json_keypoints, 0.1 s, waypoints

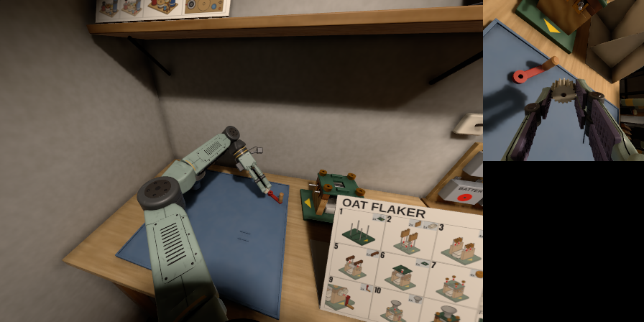R 738 -83 101, -49 -58 -65, -78 -4 62, 34. Base. Camera 245 1 549, 83 1 -56, 1 -100 0
{"arm": {"points": [796.3, -13.1, 179.0, 759.1, -82.0, 84.2, 717.0, -84.4, 117.7]}, "base": [0.0, 0.0, 0.000]}

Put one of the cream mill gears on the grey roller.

{"arm": {"points": [787.3, -85.8, 140.1, 743.8, -184.9, 83.3, 714.8, -181.8, 118.6]}, "base": [0.0, 0.0, -0.001]}
